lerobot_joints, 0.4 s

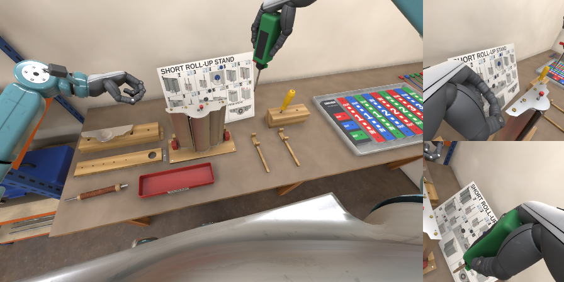R joints 90 60 -60 102 89 -77 10, 509 -261 415, 1 7 -100, 84 54 4, 35, tips 22 20 125, 22 71 125, 6 69 125. L joints 57 35 -42 81 103 -65 14, 525 96 297, -42 -71 -57, -87 50 2, 0, tips 18 -39 106, 19 -51 107, 7 -44 68. Torso joints 360. Base. Camera 119 -17 623, 53 -13 -84, -24 -97 0
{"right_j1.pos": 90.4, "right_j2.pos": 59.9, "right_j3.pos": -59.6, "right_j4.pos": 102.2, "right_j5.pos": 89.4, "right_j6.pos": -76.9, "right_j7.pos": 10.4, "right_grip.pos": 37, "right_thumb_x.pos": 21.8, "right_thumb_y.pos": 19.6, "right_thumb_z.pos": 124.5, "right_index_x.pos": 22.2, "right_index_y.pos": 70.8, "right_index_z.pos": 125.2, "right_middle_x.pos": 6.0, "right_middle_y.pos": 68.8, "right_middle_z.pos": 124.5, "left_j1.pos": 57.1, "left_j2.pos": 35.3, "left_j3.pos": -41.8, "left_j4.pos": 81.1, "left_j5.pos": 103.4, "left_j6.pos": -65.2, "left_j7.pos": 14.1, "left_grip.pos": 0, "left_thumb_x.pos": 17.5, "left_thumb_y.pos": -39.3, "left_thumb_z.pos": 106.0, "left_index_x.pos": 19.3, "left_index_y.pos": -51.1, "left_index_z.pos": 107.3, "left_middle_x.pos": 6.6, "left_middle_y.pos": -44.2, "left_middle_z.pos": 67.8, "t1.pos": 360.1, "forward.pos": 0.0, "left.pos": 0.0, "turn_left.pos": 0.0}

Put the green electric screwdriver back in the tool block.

{"right_j1.pos": 88.4, "right_j2.pos": 67.4, "right_j3.pos": -57.4, "right_j4.pos": 97.3, "right_j5.pos": 89.5, "right_j6.pos": -77.0, "right_j7.pos": 5.7, "right_grip.pos": 21, "right_thumb_x.pos": 19.0, "right_thumb_y.pos": 51.6, "right_thumb_z.pos": 114.5, "right_index_x.pos": 21.1, "right_index_y.pos": 53.2, "right_index_z.pos": 120.0, "right_middle_x.pos": 5.4, "right_middle_y.pos": 54.8, "right_middle_z.pos": 119.3, "left_j1.pos": 63.7, "left_j2.pos": 36.3, "left_j3.pos": -51.5, "left_j4.pos": 96.3, "left_j5.pos": 81.1, "left_j6.pos": -62.1, "left_j7.pos": 38.7, "left_grip.pos": 0, "left_thumb_x.pos": 17.7, "left_thumb_y.pos": -40.7, "left_thumb_z.pos": 105.3, "left_index_x.pos": 19.4, "left_index_y.pos": -49.8, "left_index_z.pos": 106.5, "left_middle_x.pos": 6.5, "left_middle_y.pos": -44.3, "left_middle_z.pos": 67.8, "t1.pos": 360.2, "forward.pos": 0.1, "left.pos": 0.0, "turn_left.pos": 0.0}
